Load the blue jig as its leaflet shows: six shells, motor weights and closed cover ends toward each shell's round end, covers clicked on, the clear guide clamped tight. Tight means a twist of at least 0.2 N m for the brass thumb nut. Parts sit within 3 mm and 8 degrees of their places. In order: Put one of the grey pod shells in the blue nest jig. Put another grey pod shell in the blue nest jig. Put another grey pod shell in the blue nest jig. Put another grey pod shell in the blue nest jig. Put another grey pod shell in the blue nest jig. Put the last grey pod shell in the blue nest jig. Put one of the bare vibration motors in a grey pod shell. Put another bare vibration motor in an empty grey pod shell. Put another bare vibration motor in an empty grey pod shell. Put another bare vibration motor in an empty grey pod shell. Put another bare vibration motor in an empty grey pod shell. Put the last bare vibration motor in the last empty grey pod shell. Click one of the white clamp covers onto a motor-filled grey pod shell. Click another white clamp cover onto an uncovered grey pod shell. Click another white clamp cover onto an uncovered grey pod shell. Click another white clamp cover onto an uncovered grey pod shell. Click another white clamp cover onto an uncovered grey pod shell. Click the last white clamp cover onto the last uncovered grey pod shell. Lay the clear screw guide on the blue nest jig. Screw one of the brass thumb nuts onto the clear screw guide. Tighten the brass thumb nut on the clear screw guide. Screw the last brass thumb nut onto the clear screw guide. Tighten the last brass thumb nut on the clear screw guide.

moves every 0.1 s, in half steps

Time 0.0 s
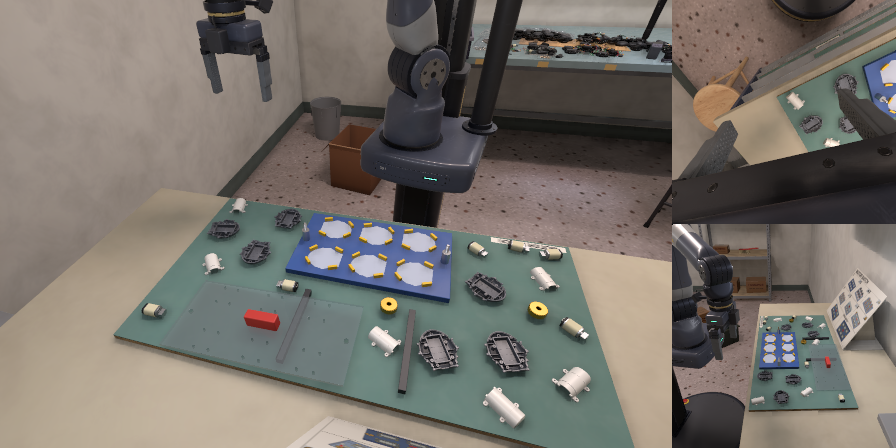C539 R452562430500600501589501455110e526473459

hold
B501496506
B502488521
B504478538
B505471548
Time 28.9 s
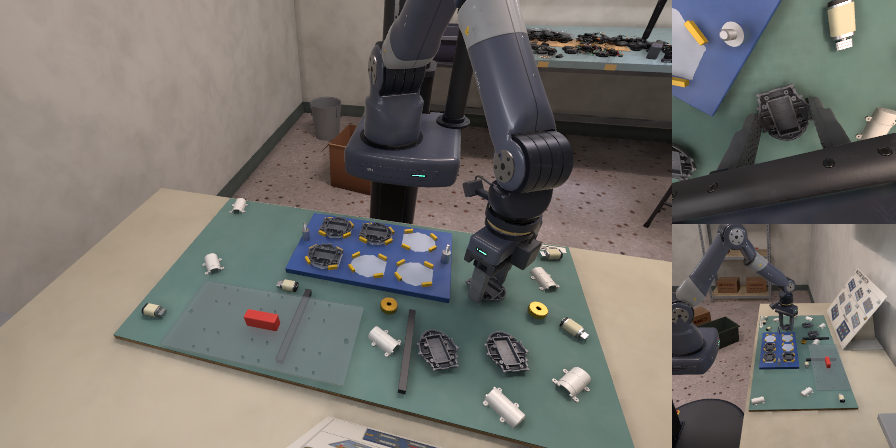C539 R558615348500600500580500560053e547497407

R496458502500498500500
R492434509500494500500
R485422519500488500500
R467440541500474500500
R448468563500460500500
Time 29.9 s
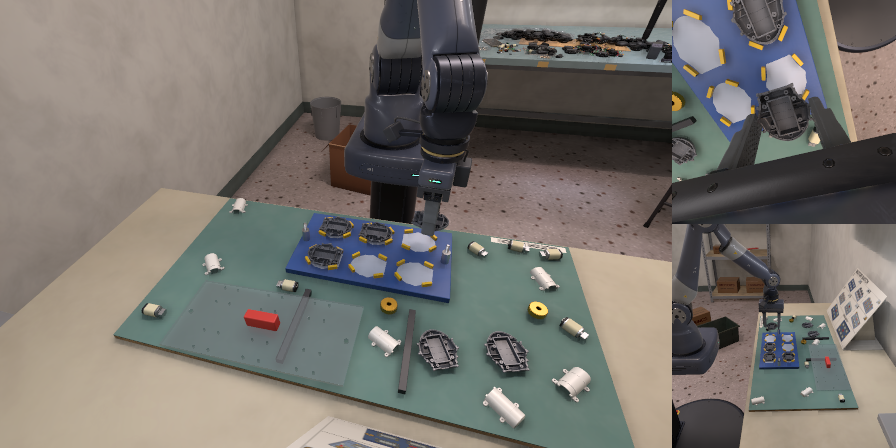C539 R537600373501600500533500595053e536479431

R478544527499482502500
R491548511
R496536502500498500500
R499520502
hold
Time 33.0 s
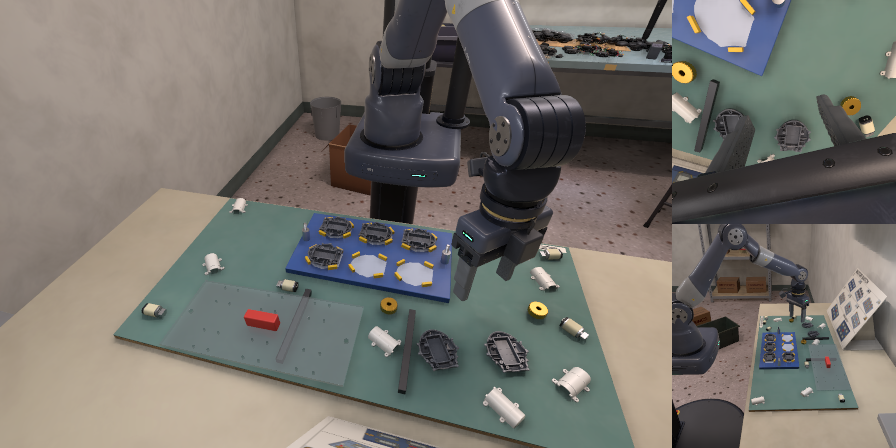C539 R549600337500600501591500542069e541496407

R535520402500564500500
R526540427500548500500
R514542460498528499500
R503534486
R498518499
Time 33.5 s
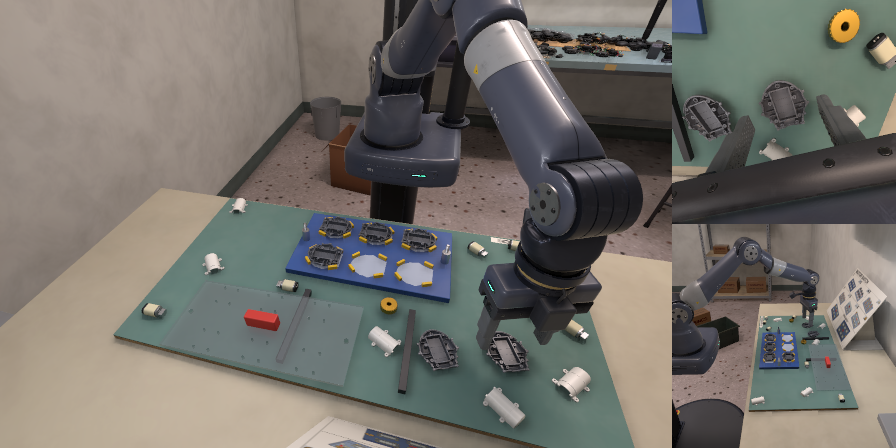C539 R555609320500600501600500506069e545512394

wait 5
R500496504
hold
hold
R498498503
hold
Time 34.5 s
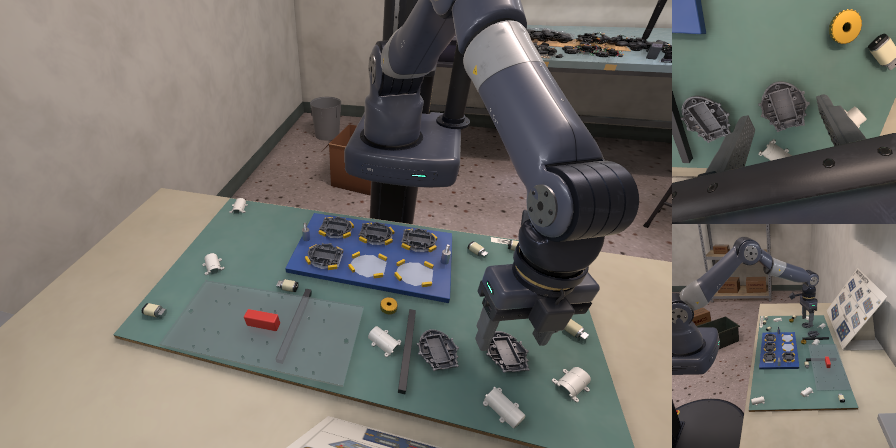C539 R555609320500600500600500506069e545512394

R499500502
R499512502500502500500
R498524503
R498526503
R499522502
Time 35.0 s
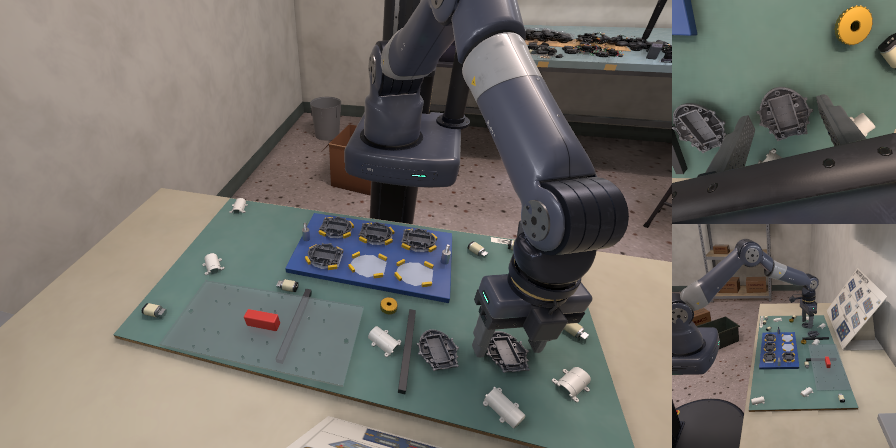C539 R555615320500600501600500505069e545514393

R499510502
hold
hold
R499498502500500500460
R499498502500500500460
R498498503498500499460
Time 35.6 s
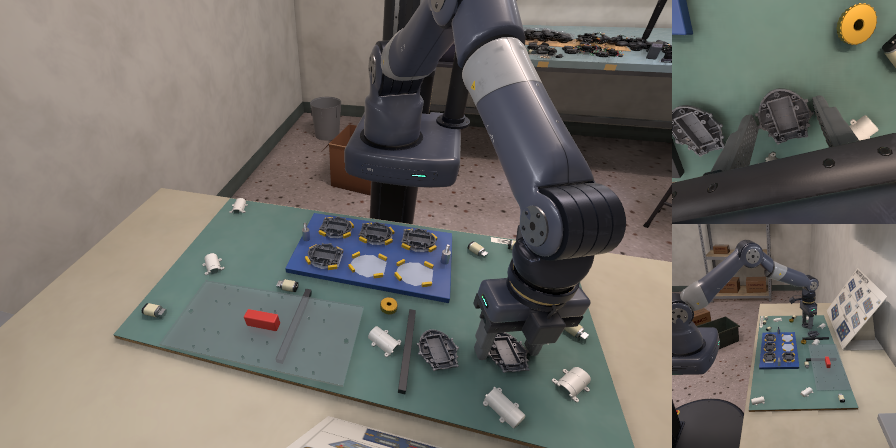C539 R555615320500600501600500505057e545515393

R498498503498500499460
R499498502500500500490
R499498502500500500490
R498488503500500500490
R497470505500498500500
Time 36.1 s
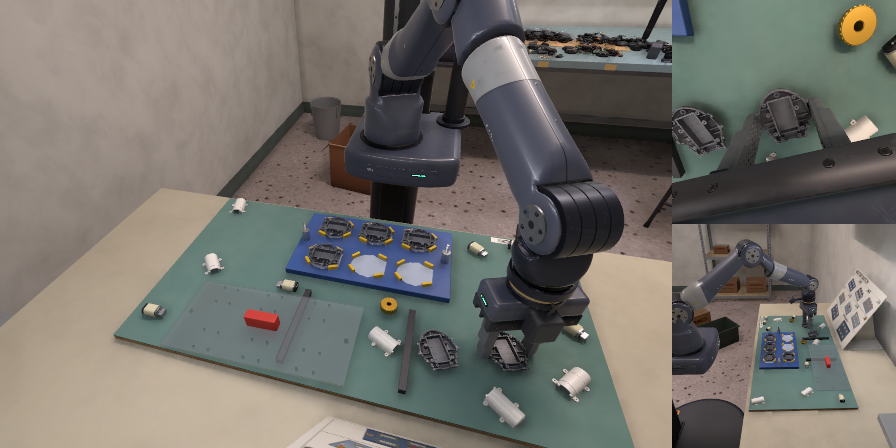C539 R555615320500600500600500505053e545514393

R487458518499484502500
R470460540499460502500
R452472567500436500500
R439486587500418500500
R430496598500406500500
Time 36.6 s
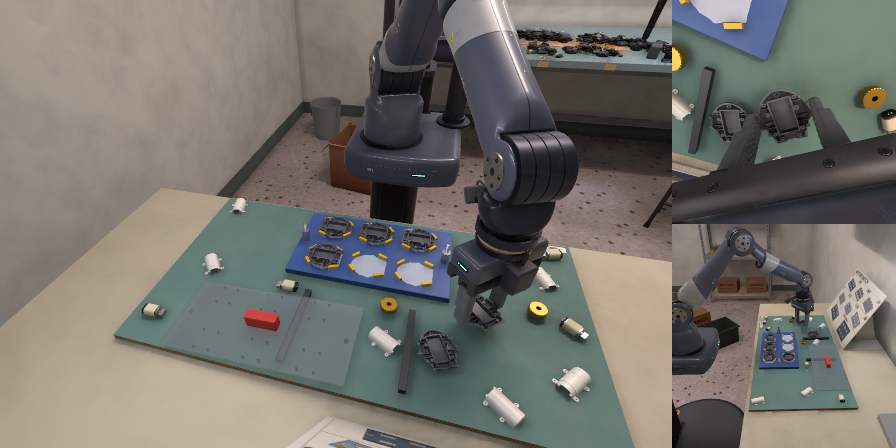C539 R547607331500600500591500541053e540500403

R428498602500402500500
R436498592500412500500
R445498579501424503500
R463502553501448503500
R482510524500476500500
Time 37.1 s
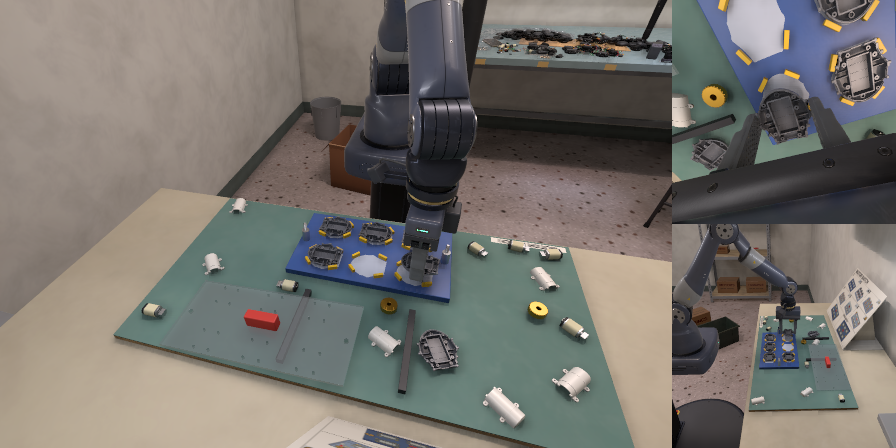C539 R530607355500600500530500595053e533489415

R494512506500492500500
hold
R500500500500500500500
R501498503
hold
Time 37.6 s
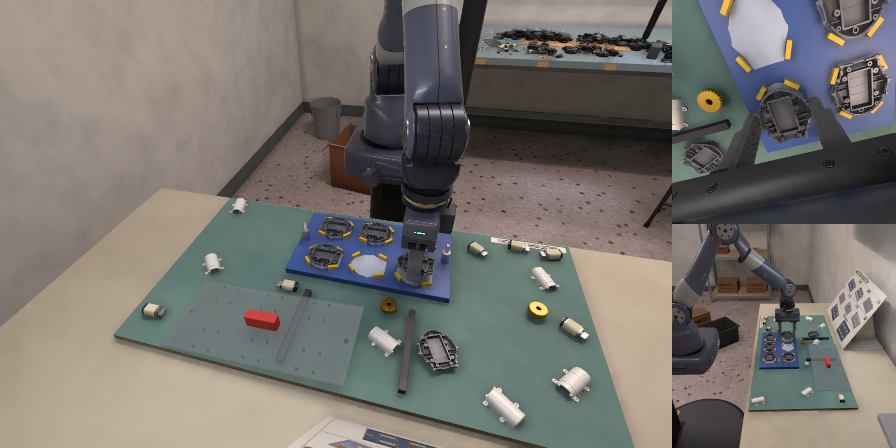C539 R529609356500600500527500596053e532489415

R499500502
R500504500500502500500
R500508500
R499512502
R499512502
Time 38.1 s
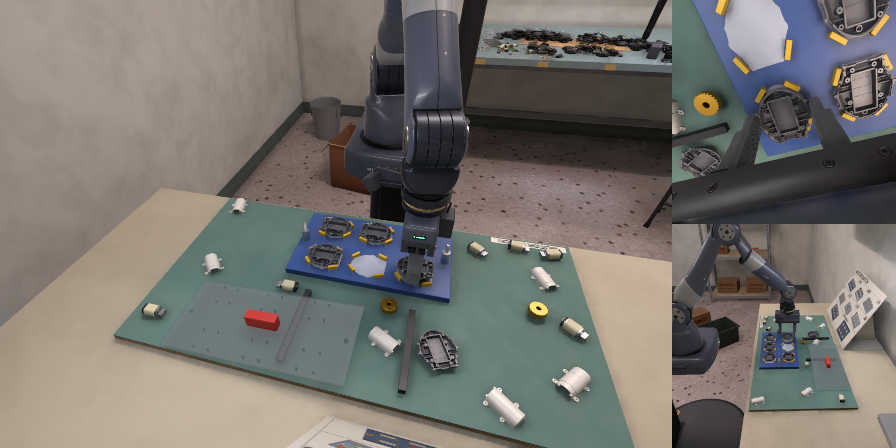C539 R529611356500600500528500596053e532490414

R499510502
R499506502
hold
hold
R499500502500500500510
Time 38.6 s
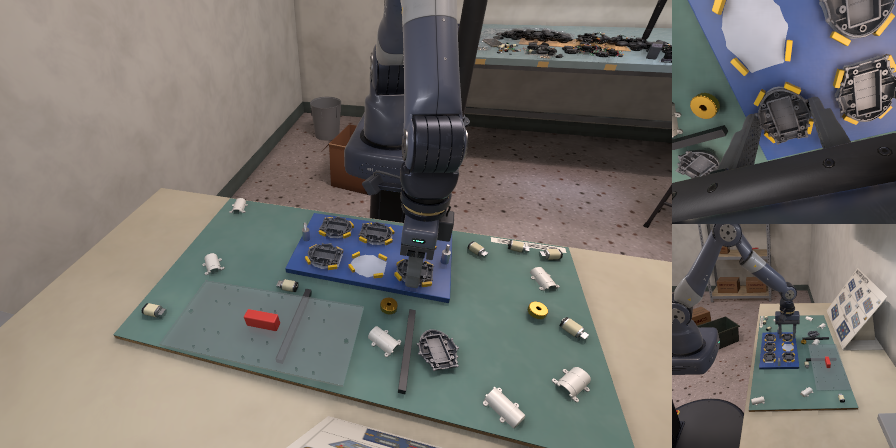C539 R529612356500600500528500596053e532491413

R499500502500500500509
hold
R499498502
R499494502
R500480500500502500500
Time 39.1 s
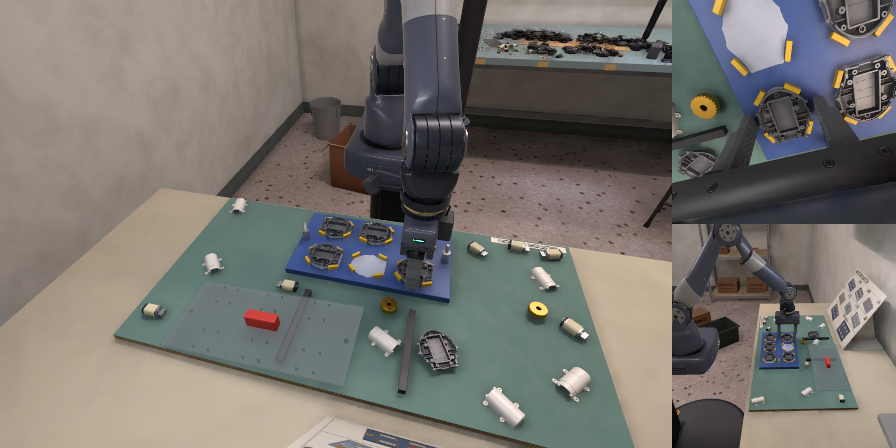C539 R529612356500600500528500596062e532491413

R501466494500508500500
R505468471500530500500
R510482441500554500500
R516494412501580498500
R521498395501600498500
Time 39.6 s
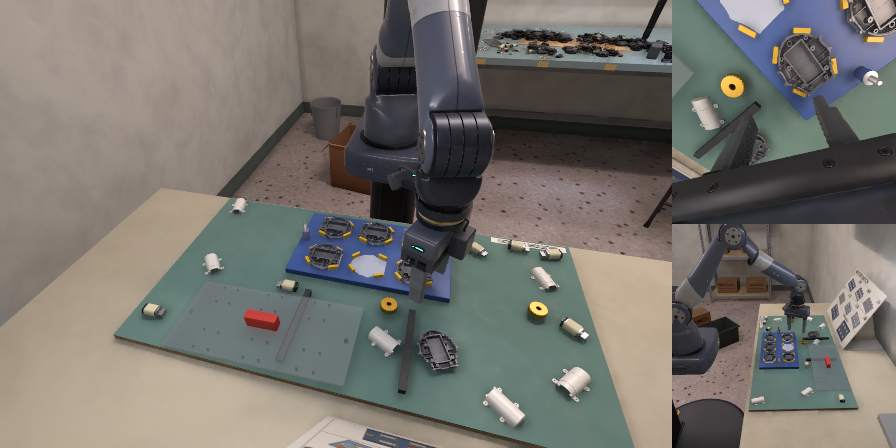C539 R532606340500600501571499571062e533494409

R519500394500602500500
R517502402500596500500
R514512432498568499500
R508520461498538499500
R502512485497516501500
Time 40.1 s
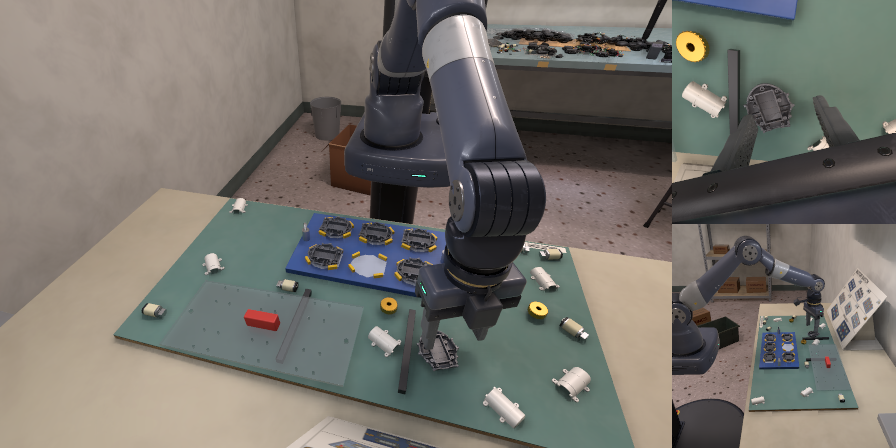C539 R536609321500600501599500516062e535509395

hold
hold
hold
R500510504500500500466
R501522505
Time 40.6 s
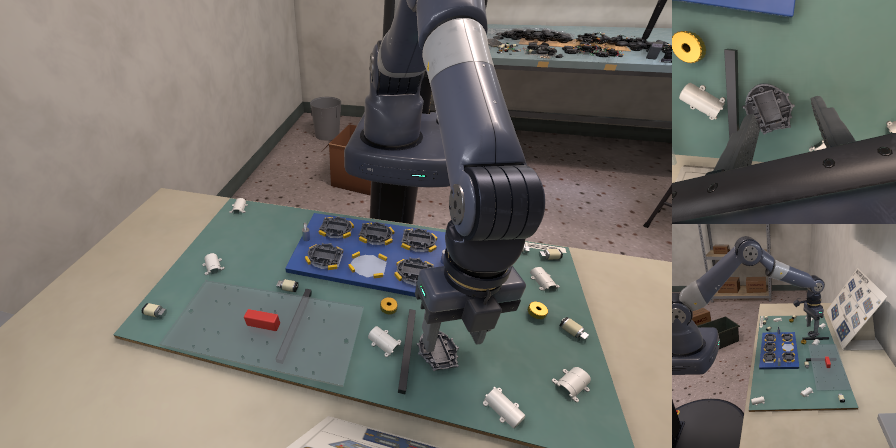C539 R536611321500600500599500514053e536510395

R501524505
R500518504
R499510502
hold
hold
hold
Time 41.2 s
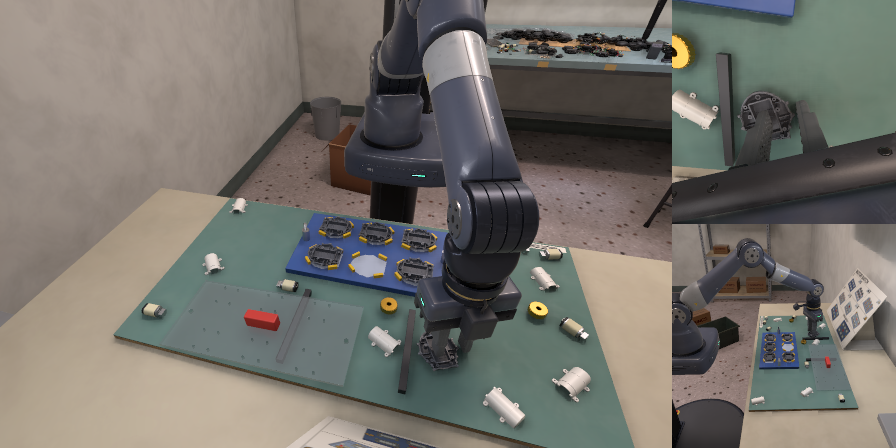C539 R536615321500600500599500514028e536512394

R499498502500500500472
hold
hold
hold
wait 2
R500488504
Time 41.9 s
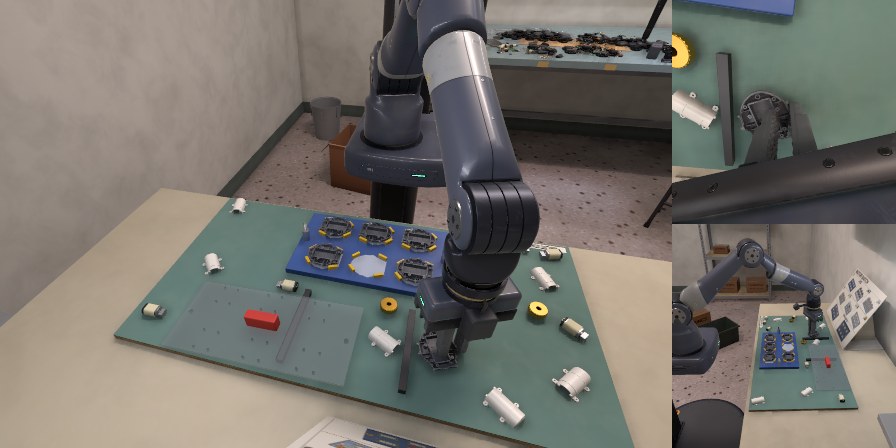C539 R536615321500600500599500514016e536512394

R499468506
R489456519500488500500
R475454543500468500500
R461464572500448500500
R449482593500432500500
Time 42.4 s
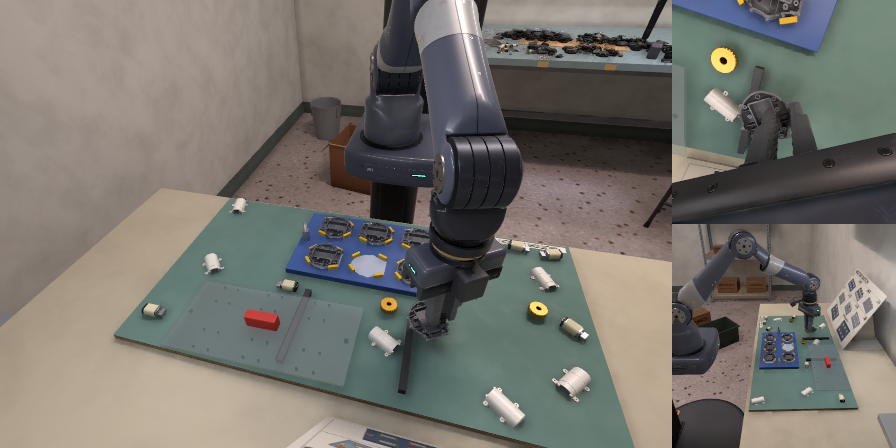C539 R533606328500600500595500531016e533501402

R442496605500424500500
R441500607500422500500
R442500605500422500500
R444500602502424501500
R456506581501440503500
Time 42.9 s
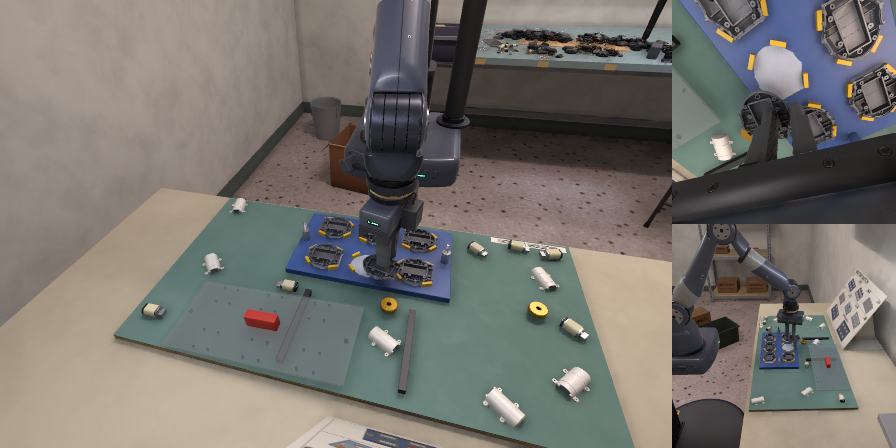C539 R517605356501600500551500586016e526487418

R472518553499462502500
R487518527500480500500
R495508509
hold
R499500502
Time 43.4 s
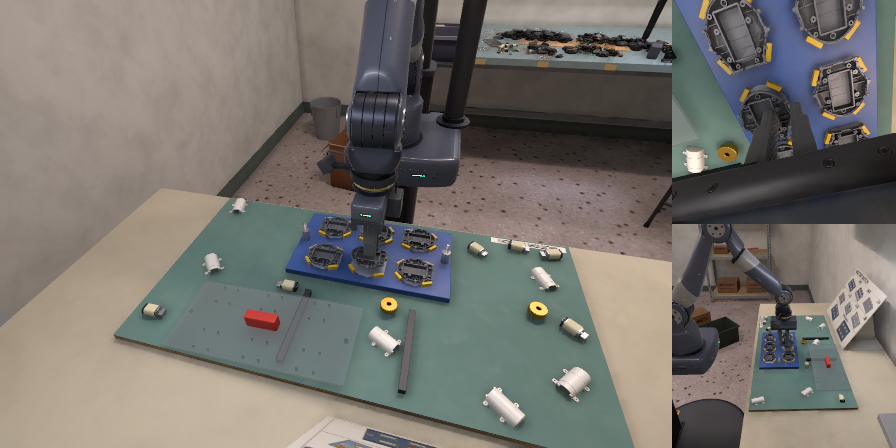C539 R512608366500600500527500596016e524486420

hold
hold
R502502501
R502508501
R500512500
R499512502
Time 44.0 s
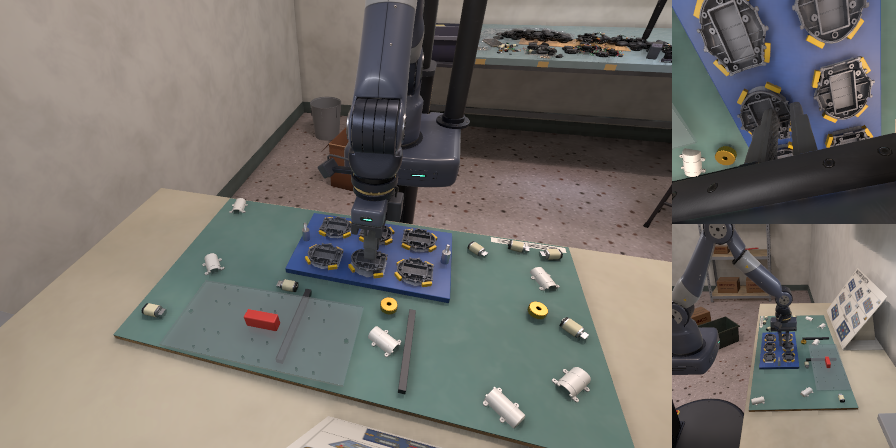C539 R512610366500600500528500596016e524487419

R499510502
R499506502
hold
R499500502
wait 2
R499500502500500500516
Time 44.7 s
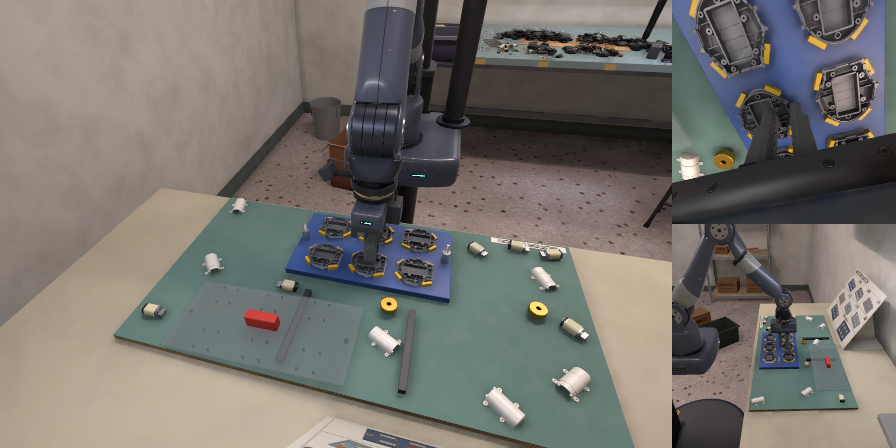C539 R512612366500600500528500596016e523487418

hold
hold
hold
R502488501
R503470502
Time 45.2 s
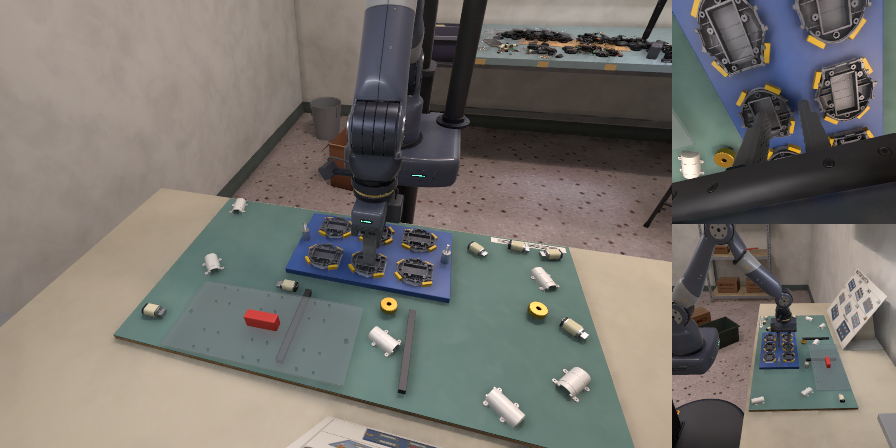C539 R512610366500600500528500596032e524487419

R519450504500506500500
R544432507500518500500
R575440510500528500500
R600470514501536498500
R614492514501542498500
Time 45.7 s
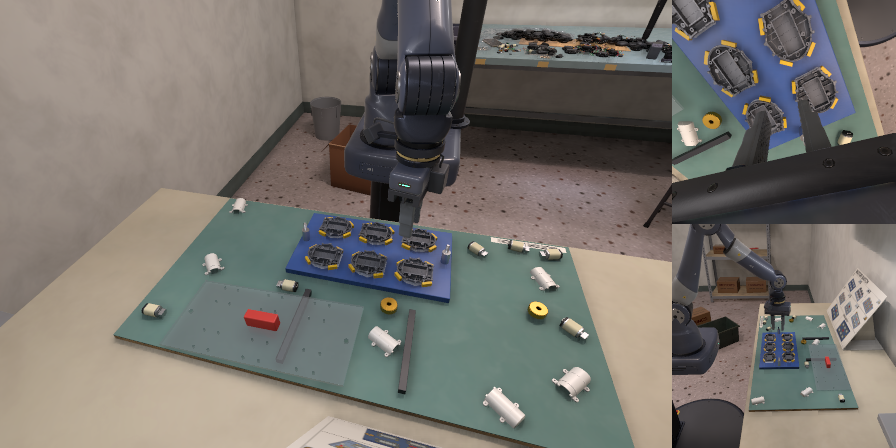C539 R531598368500600500550500587032e532480429

R620500516501546498500
R617516516501544498500
R611542515501542498500
R587554513501534498500
R555548508501522498500
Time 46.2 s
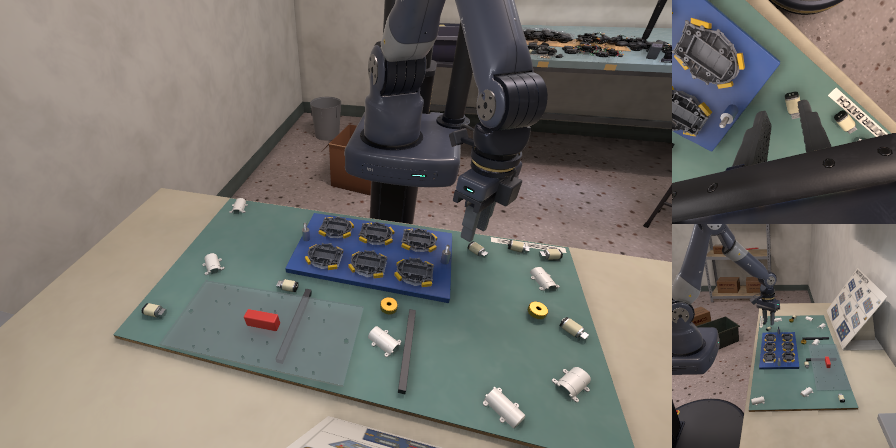C539 R559606371500600500578500563032e545483426

R526530503500512500500
R511514501
hold
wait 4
R497500501
hold
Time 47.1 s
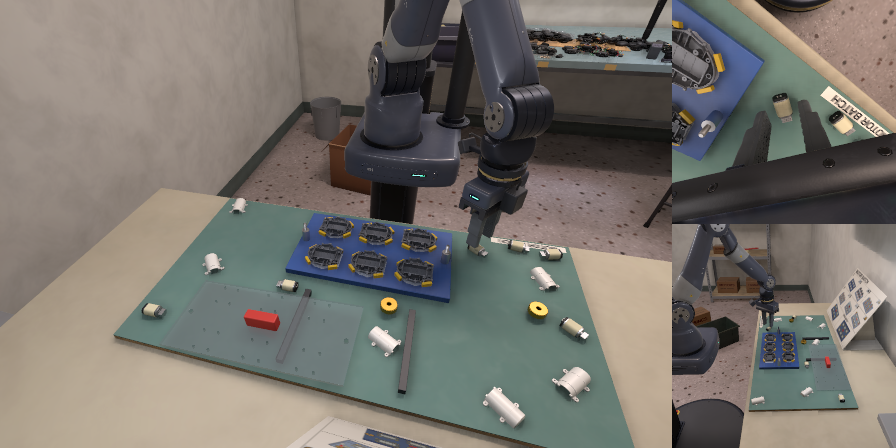C539 R561609371500600500580500560032e548485423

hold
hold
R498510499501502498500
R498520499501504498500
R498522499
R497518501
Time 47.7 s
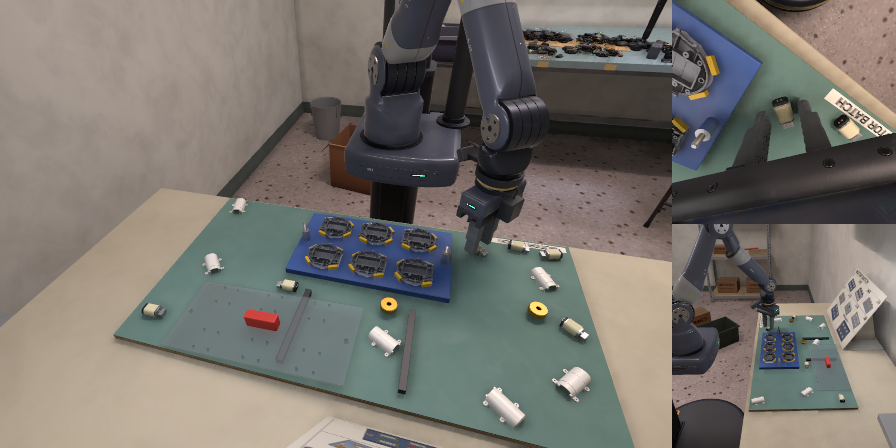C539 R561614371500600501581499559032e548487420

R497510501
R499502502
hold
hold
R499498502498500499468
hold
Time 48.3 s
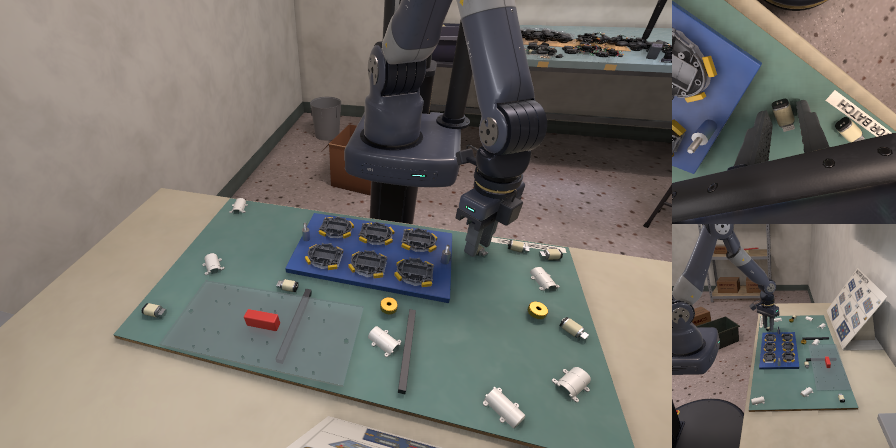C539 R561614371501600500581499559025e548487419

hold
hold
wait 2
R497496501
R487480502500492500500
R474462506500482500500
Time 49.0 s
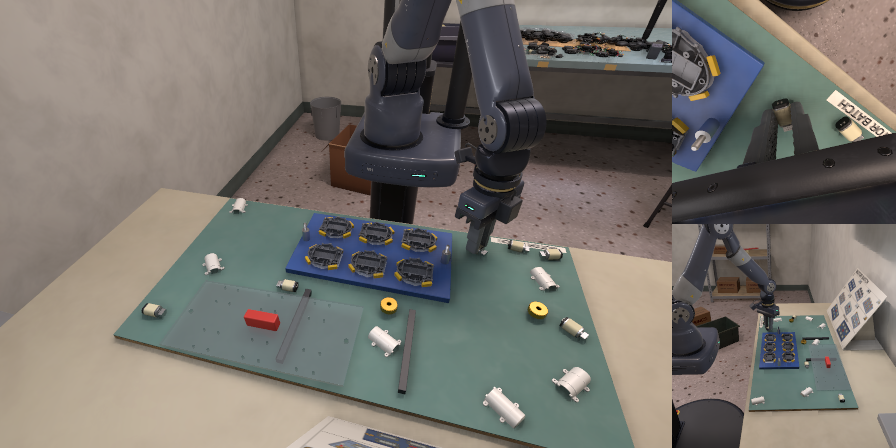C539 R560613371501600500579500561017e547486420

R445456512499462502500
R417460517499442502500
R402474518500432500500
R407494518500434500500
R435512513499454502500
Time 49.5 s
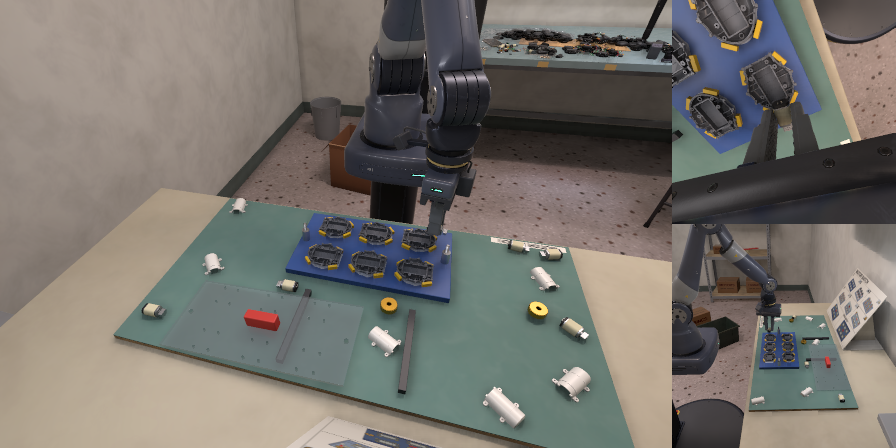C539 R542605374501600500544500590017e536481428

R464518507499474502500
R485514503
hold
R499500502
hold
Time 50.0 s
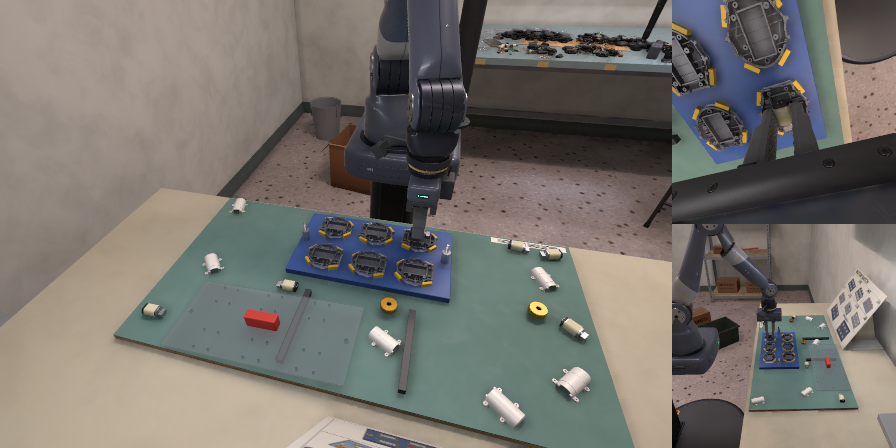C539 R534608376500600500528500596017e535481427

hold
R500502500
R500504500
R500508500
R499510502
R499510502
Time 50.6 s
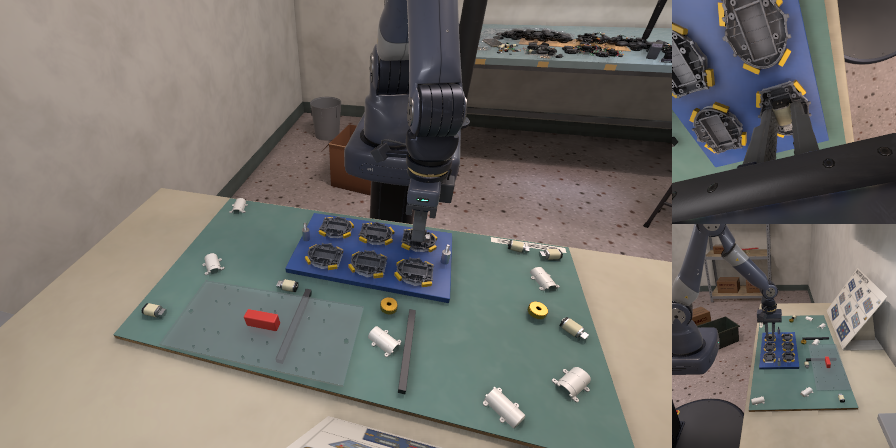C539 R534609376500600500528500596017e535482425

R499506502
hold
hold
R500500500500500500515
hold
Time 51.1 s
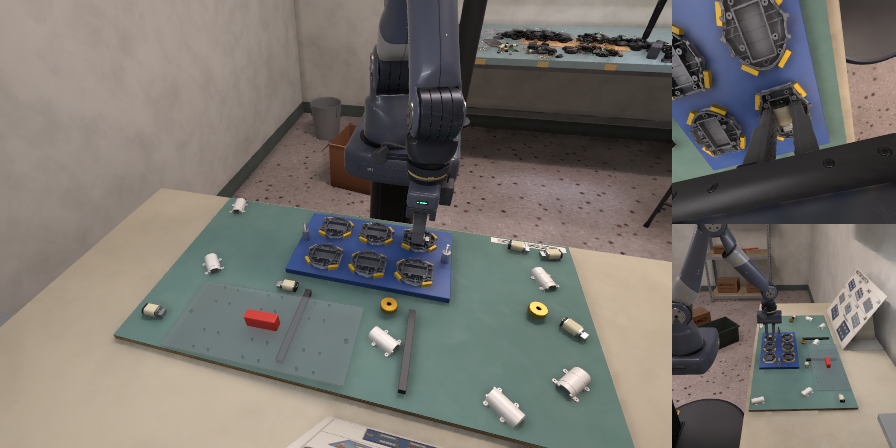C539 R535611376500600500528500596022e535483424

hold
R499498502
hold
R499490502
R501482503
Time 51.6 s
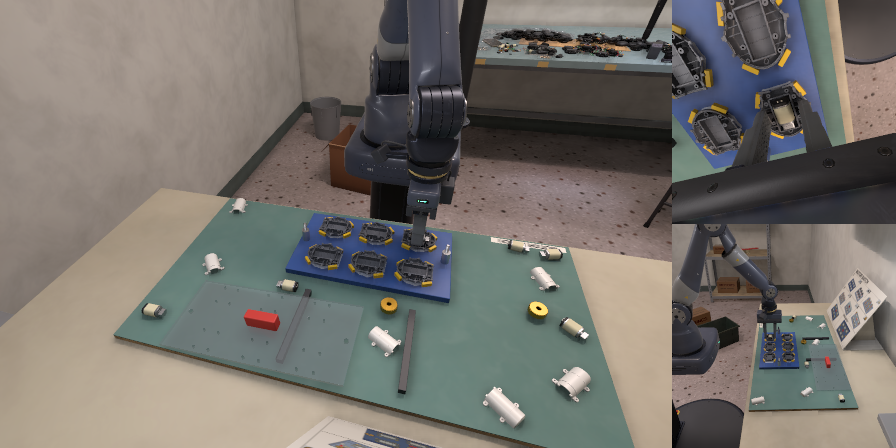C539 R535610376500600500528500596032e535482425

R511476501
R529476498500502500500
R565484495500506500500
R598496494500510500500
R618500491500512500500
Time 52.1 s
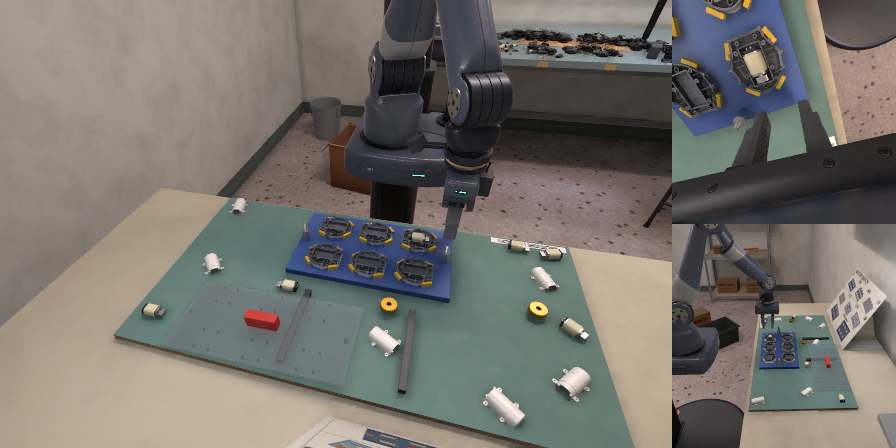C539 R548606374500600500532500595032e541481428

R622500491501512498500
R621506493501512498500
R608512492499512497500
R576516495499508497500
R540516498500504500500
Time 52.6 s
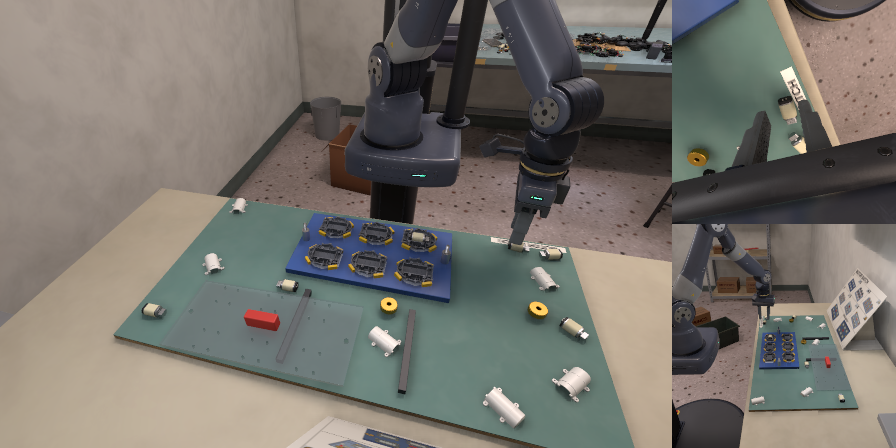C539 R579609372500600500542500591032e555486424

R516508500
R504502500
hold
hold
R497510501
R497520501
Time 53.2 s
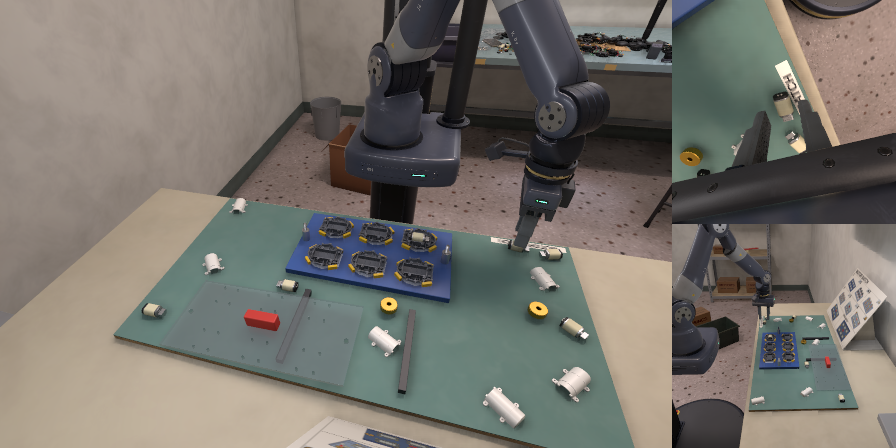C539 R580610372500600500542500591032e557487422

R497522501
R499520502
R499510502
hold
hold
